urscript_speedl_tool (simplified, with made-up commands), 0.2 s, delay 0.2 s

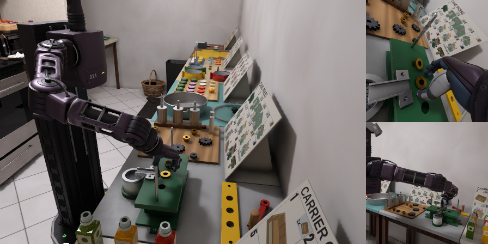R -44 489 664, 0 100 -1, 80 0 60, 44, tips 12 11 105, 20 68 105, 6 68 105, -8 34 54, -18 32 49. Base. Camera 1408, 1 43 90, 100 -2 0

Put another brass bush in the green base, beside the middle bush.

speedl(in_tool([0.070, 0.215, -0.065, 0.00, 0.01, 0.13]), a=5)
rq_move(113)
set_thumb([0.000, 0.000, 0.000])
set_index([0.000, 0.000, 0.000])
set_middle([0.000, 0.000, 0.000])
set_ring([0.000, 0.000, 0.000])
set_little([0.000, 0.000, 0.000])
set_base([0.000, 0.000, 0.00])
